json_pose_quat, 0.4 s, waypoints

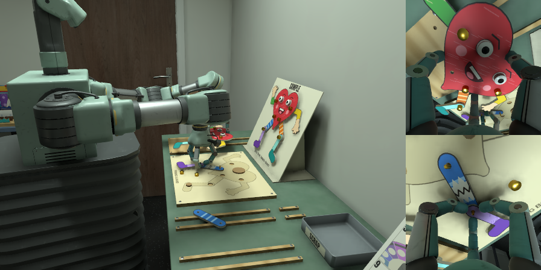R 471 79 6, 0 0 -100, -99 10 0, 25, tips 0 -19 132, 18 9 133, -19 10 133. L 611 290 58, 0 0 -100, 98 -21 0, 119, tips 0 71 147, 58 -30 148, -59 -30 148. Base. Camera 118 -885 477, 33 89 -32, 94 -35 0
{"right": {"position": [0.471, 0.079, 0.006], "rotation": [0.002, 0.669, -0.743, 0.000], "gripper": 0.025, "thumb": [0.000, -0.019, 0.132], "index": [0.018, 0.009, 0.133], "middle": [-0.019, 0.010, 0.133]}, "left": {"position": [0.611, 0.290, 0.058], "rotation": [0.000, -0.778, -0.629, -0.001], "gripper": 0.119, "thumb": [0.000, 0.071, 0.147], "index": [0.058, -0.030, 0.148], "middle": [-0.059, -0.030, 0.148]}, "base": [0.000, 0.000, 0.000]}

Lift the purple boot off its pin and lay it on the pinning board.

{"right": {"position": [0.471, 0.079, 0.023], "gripper": 0.010, "thumb": [0.000, -0.018, 0.131], "index": [0.012, 0.007, 0.130], "middle": [-0.012, 0.007, 0.130]}, "left": {"position": [0.611, 0.290, 0.059], "gripper": 0.104, "thumb": [0.001, 0.055, 0.149], "index": [0.042, -0.017, 0.149], "middle": [-0.043, -0.018, 0.149]}}
